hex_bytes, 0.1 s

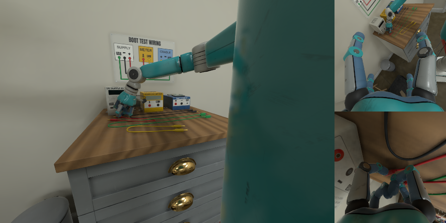R -229 147 528, -45 89 5, -10 1 -100, 16, tips 0 -14 111, 7 0 74, 0 15 111, -5 0 74. L -328 -270 -38, 20 55 81, 97 -23 -8, 126, tips 0 73 123, 73 0 123, 0 -73 123, -73 0 123. Base. Head -58 13. Camera 158, 0 23 97, 100 0 0

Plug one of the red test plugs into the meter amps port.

80D7E981D800800800DEB8008008007CD800826800800800800800800800800800800800800000800800800800800800800800800800800800800800800800800
